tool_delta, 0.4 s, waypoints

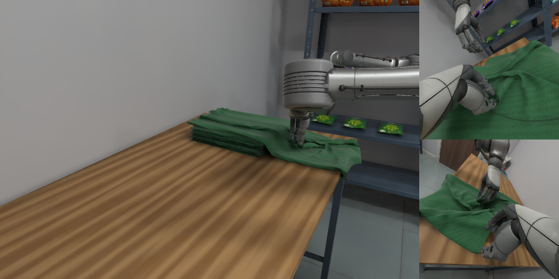R 438 381 1299, -3 100 -3, -78 -4 -62, 41, tips 14 22 134, 25 79 135, 6 80 135, -11 81 132. L 333 431 1107, 1 100 4, -23 4 -97, 10, tips 16 -37 135, 25 -64 136, 7 -64 135, -11 -65 132. Base. Camera 475, 0 36 93, 100 0 0

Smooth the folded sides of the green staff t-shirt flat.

R500500500500500500501t500499500i500499500m500500500r500500500 L500501524500500500501t500500500i500499500m500499500r500499500 B500500500
